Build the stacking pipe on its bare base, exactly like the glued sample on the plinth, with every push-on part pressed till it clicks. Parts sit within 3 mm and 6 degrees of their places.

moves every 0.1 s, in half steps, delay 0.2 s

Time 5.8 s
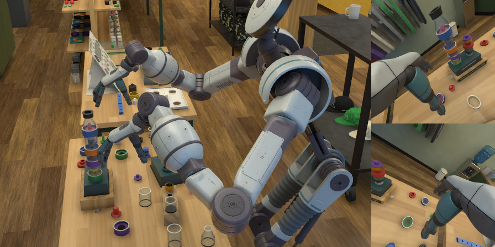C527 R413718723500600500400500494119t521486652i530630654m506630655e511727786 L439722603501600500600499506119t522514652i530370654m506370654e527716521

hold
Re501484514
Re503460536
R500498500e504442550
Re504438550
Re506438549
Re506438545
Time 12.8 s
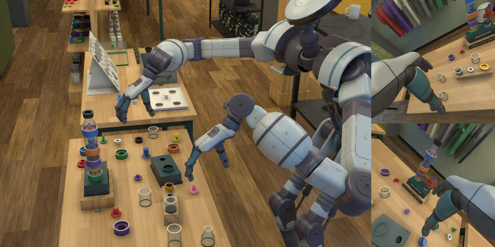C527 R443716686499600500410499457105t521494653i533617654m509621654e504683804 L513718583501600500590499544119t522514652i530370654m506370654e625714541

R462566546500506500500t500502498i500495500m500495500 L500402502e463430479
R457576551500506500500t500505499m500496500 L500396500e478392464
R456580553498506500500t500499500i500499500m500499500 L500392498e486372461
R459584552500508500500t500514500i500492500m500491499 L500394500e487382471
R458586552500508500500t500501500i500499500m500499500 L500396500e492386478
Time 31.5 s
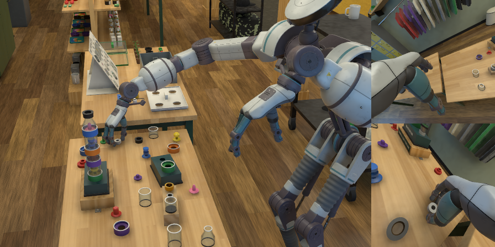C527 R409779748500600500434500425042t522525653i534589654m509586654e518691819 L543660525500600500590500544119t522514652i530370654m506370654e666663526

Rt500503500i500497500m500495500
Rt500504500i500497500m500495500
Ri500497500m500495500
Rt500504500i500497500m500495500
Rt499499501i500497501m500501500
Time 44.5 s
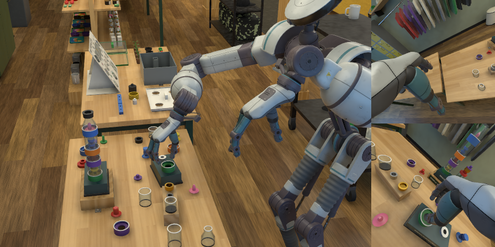C527 R471754665500600500412500453046t522524653i533591655m510591654e503703790 L543660525500600500590500544119t522514652i530370654m506370654e666663526

R516498395e478522391
R514496397500502500500e482518391
R513500401500502500500e488516394
R512502407500502502500e493512403
R512508419e498512416
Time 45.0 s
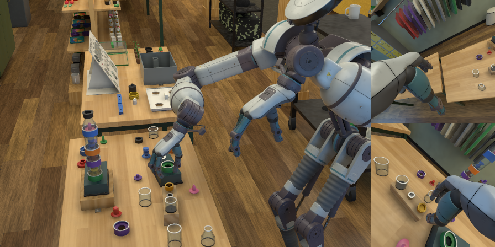C527 R475754634501600500411501455046t522524653i533591655m510591654e496710761 L544660525500600500590500544119t522514652i530370654m506370654e666663526

R511516437e503514436
R506520454e506512454
R505522472e505512472
R502520486e504510489
R501514496
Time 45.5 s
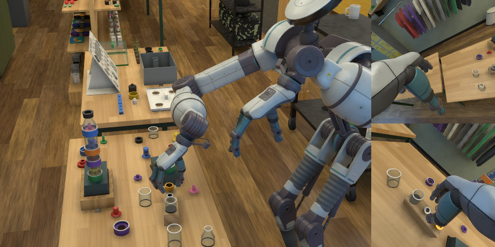C527 R478756614500600501410500456046t522524653i533591655m510591654e495713740 L544660524500600500590500544119t522514652i530370654m506370654e666663526

hold
R500502502500502500500
hold
hold
hold
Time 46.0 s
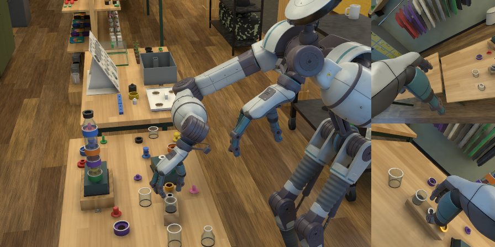C527 R478759612500600500410500456046t522524653i533591655m510591654e496714739 L543660525500600500590500544119t522514652i530370654m506370654e666663526

R500500500
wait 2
R501504504t500504500i500495500m500497500
R502508511t500506500i500494500m500495500
R502516513i500494500
R500520510t500504500i500494500m500495500
R501522506t500503500i500494500m500495500
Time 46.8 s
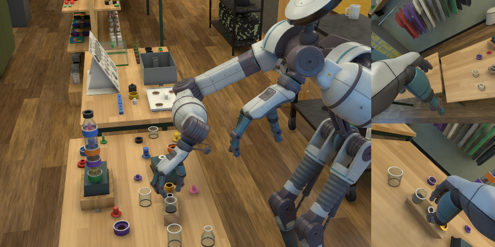C527 R478761614500600500410500457038t522528653i533586655m510588654e496715740 L543660524500600500590500544119t522514652i530370654m506370654e666663526

R500522502t500503500i500494499m500495500
R500520500t500503500i500494499m500495500
R500512500t499504500i500494500m500495500
R500504500t499504500i500496500m500495500
Rt500504500i500496500m500495500
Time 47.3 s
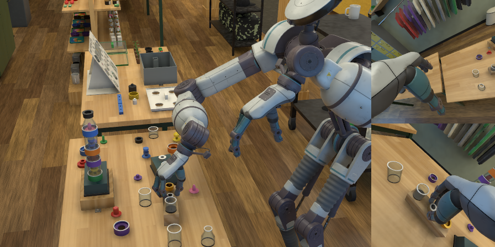C527 R479766615500600500410500457026t522533653i533577654m509580654e498717741 L543660524500600500590500544119t522514652i530370654m506370654e666663526

Rt500504500i500499500m499500500
Rt500502499i500498499m499499499
Rt501506499i499497499m499497499
Rm500496499
Rt500504499
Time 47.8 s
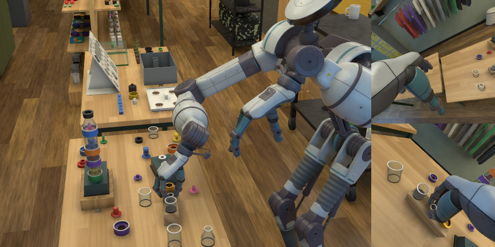C527 R479766615500600500410500457020t521536653i534574654m509578655e498717741 L543660525500600500590500544119t522514652i530370654m506370654e666663526

Ri500497499
hold
R500494500
R500482500
R500464500e490480500
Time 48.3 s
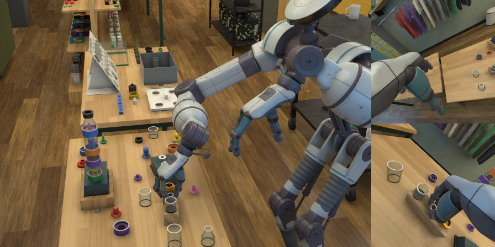C527 R478766615500600500410500457019t521536653i534574654m509577655e498717741 L543660525500600500590500544119t522514652i530370654m506370654e666663526

R500448502t500505499e486472500
R500428502e484466497
R497414504e482462497
R490406508t500506499e482458501
R485412518e482458509
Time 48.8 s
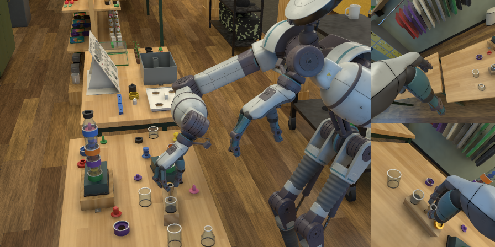C527 R478753615500600500410500457019t521536653i534574654m509577655e495712741 L543660525500600500590500544119t522514652i530370654m506370654e666663526

R475430528500498498500
R465452540
R455478557i499497499m500497498
R451492573500498500500e501484575
R460500590e506486594
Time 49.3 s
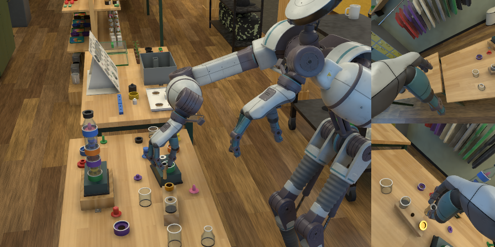C527 R472734622500600500410500456019t521536653i534574654m509577655e491703746 L544660524500600500590500544119t522514652i530370654m506370654e666663526

R470498602500498500500t500506498m500497499e514486606
R483500611e521488611
R491500612500498500500e527484612
R499502611e533482613
R503500610500498500500e540476610
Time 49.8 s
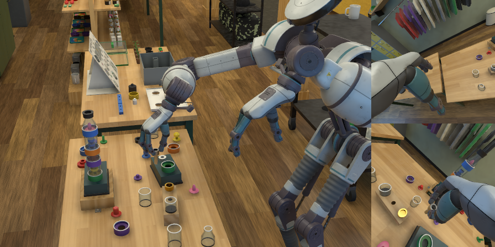C527 R464734648500600500411500454018t521536653i533574654m509577654e494699771 L543660525500600500590500544119t522514652i530370654m506370654e666663526

R507502609500498498500e544472609
R510502605500498498500e547470604
R512506595e549470594
R510512581
R507520562
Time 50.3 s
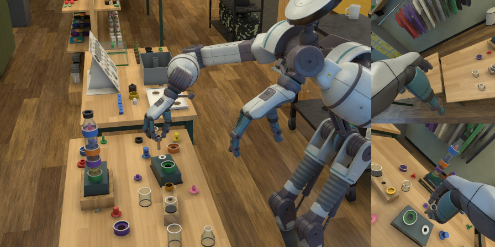C527 R466734677500600500412500453018t521536653i533574654m509577654e505693801 L543660525500600500590500544119t522514652i530370654m506370654e666663526

R505526543500498498500
R502524523
R500518510
hold
hold
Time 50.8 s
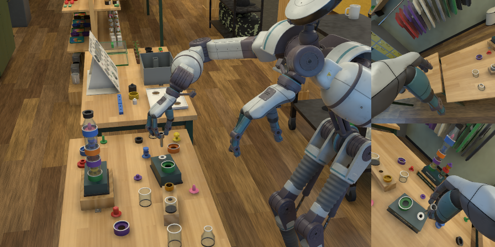C527 R467740689500600500412500452018t521536653i533574654m509577654e514688815 L544660525500600500590500544119t522514652i530370654m506370654e666663526

hold
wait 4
R500510498502500502500
R502522498501500504500
R502532498
R502534500499500504500
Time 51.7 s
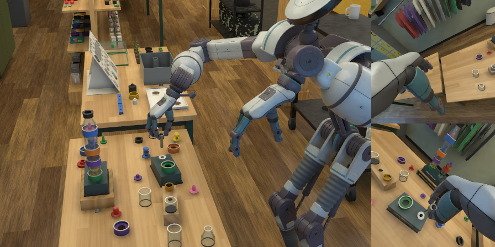C527 R467741690500600500412500452018t521536653i533574654m509577654e514689815 L543660525500600500590500544119t522514652i530370654m506370654e666663526

R502536498
R500532500
R500526500
R500520500
R500514500
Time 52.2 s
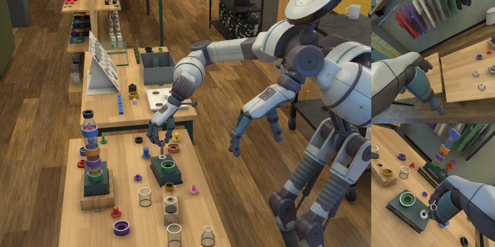C527 R468750689498600500412498452018t521536653i533574654m509577654e515693815 L544660525500600500590500544119t522514652i530370654m506370654e666663526

R500512500
R500514500e498498500
R500516500
R500514500
hold
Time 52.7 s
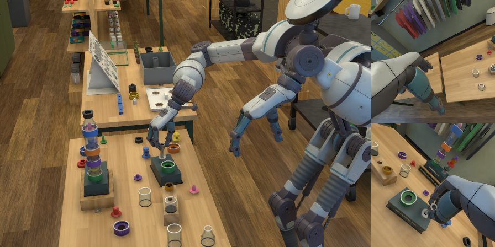C527 R468753689497600500412498452018t521536653i533573654m509577654e516694815 L544660525500600500590500544119t522514652i530370654m506370654e666663526

hold
hold
R500498502
R500492502
R500484500
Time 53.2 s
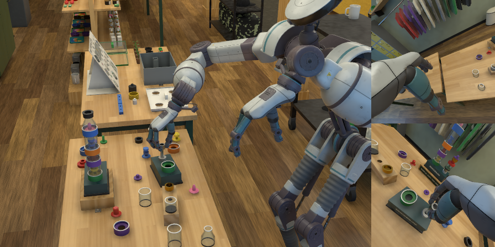C527 R468755689497600500412498452018t521536653i533573654m509577654e516694815 L544660525500600500590500544119t522514652i530370654m506370654e666663526

R500474500
R500464500
R500460500
R500462500
R500466500
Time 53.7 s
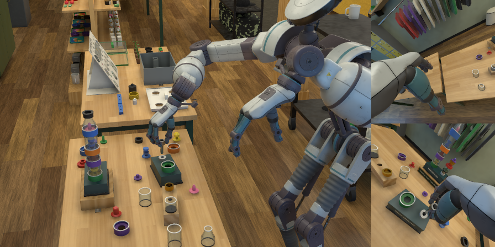C527 R468748689497600500412498452018t521536653i533573654m509577654e515692815 L544660525500600500590500544119t522514652i530370654m506370654e666663526

R500476500
R500486498
hold
R500498500
hold
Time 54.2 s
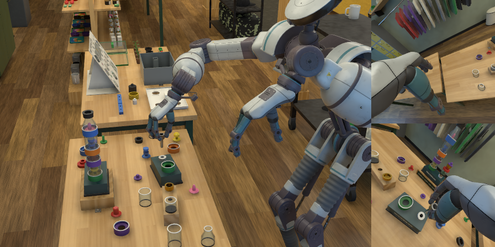C527 R468742689497600500412498452018t521536653i533573654m509577654e515690815 L544660525500600500590500544119t522514652i530370654m506370654e666663526

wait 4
R500510500
R500520500
R502532498502500500500
R502536498
R500538498e500506498
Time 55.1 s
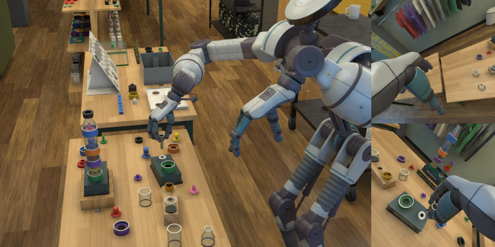C527 R468744689497600500412498452018t521536653i533573654m509577654e515691815 L544660525500600500590500544119t522514652i530370654m506370654e666663526

R500532500
R500526502
R500520502
R500516500
R500514500
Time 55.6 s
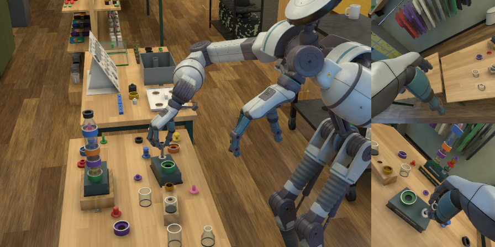C527 R468753689497600501412498452018t521536653i533573654m509577654e515693815 L543660525500600500590500544119t522514652i530370654m506370654e666663526

R500514500
R500512500
hold
hold
hold
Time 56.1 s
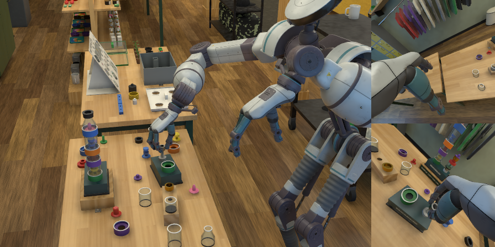C527 R468756689497600501412498452018t521536653i533573654m509577654e516695814 L543660525500600500590500544119t522514652i530370654m506370654e666663526

R500508500
R500516500
R500524500
R500528498
R500530498
R500526500
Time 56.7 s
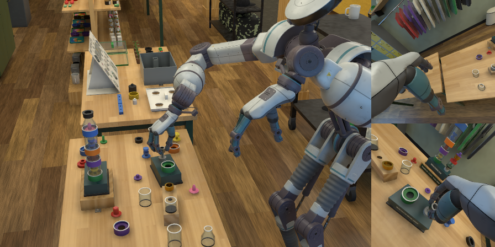C527 R468759689497600501412498452018t521536653i533573654m509577654e516696814 L543660525500600500590500544119t522514652i530370654m506370654e666663526

R502520502
R502514500
R500508500
hold
hold
